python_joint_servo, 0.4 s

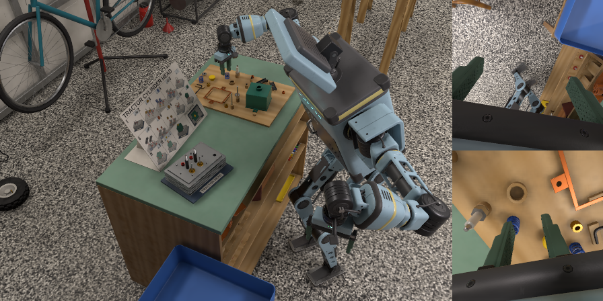R joints 105 113 -91 98 93 -80 -133, 244 -676 85, 0 1 -100, 88 47 0, 36. L joints 96 87 -46 107 97 -114 65, 374 512 257, 0 0 -100, 70 -72 0, 110. Torso joints 426. Base. Camera 897 1117 1399, -24 -67 -70, -93 37 -4
right.servo_j([1.828, 1.964, -1.583, 1.711, 1.618, -1.395, -2.319])
right.gripper.move(0.036)
left.servo_j([1.669, 1.513, -0.804, 1.860, 1.685, -1.995, 1.137])
left.gripper.move(0.110)
torso.move(0.426)
base.move(0.000, 0.000, 0.000)

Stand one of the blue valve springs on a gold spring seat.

right.servo_j([1.818, 1.963, -1.648, 1.599, 1.635, -1.328, -2.433])
left.servo_j([1.668, 1.513, -0.805, 1.860, 1.684, -1.995, 1.137])
